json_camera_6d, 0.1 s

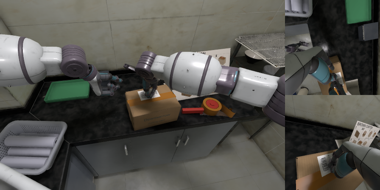R 33 -2 768, -11 80 59, 48 -47 74, 0, tips 19 52 150, 34 57 151, 6 60 153. L -123 -54 681, 73 -8 68, 37 -78 -50, 5, tips 22 -40 154, 24 -76 155, 9 -54 93. Base. Head 20 46. Camera 700, 0 -70 -72
{"right": {"position": [0.033, -0.002, 0.768], "rotation": [-0.868, -0.364, 0.338, 0.485, -0.472, 0.737], "gripper": 0.000, "thumb": [0.019, 0.052, 0.150], "index": [0.034, 0.057, 0.151], "middle": [0.006, 0.060, 0.153]}, "left": {"position": [-0.123, -0.054, 0.681], "rotation": [-0.570, -0.618, 0.541, 0.374, -0.782, -0.499], "gripper": 0.005, "thumb": [0.022, -0.040, 0.154], "index": [0.024, -0.076, 0.155], "middle": [0.009, -0.054, 0.093]}, "base": [0.000, 0.000, 0.000], "head": [0.358, 0.799]}

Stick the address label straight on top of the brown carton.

{"right": {"position": [0.007, 0.008, 0.766], "rotation": [-0.869, -0.359, 0.340, 0.483, -0.467, 0.741], "gripper": 0.000, "thumb": [0.020, 0.055, 0.149], "index": [0.032, 0.062, 0.153], "middle": [0.005, 0.061, 0.154]}, "left": {"position": [-0.123, -0.054, 0.682], "rotation": [-0.570, -0.618, 0.542, 0.373, -0.782, -0.499], "gripper": 0.004, "thumb": [0.022, -0.040, 0.154], "index": [0.024, -0.076, 0.155], "middle": [0.009, -0.055, 0.092]}, "base": [0.000, 0.000, 0.000], "head": [0.357, 0.799]}
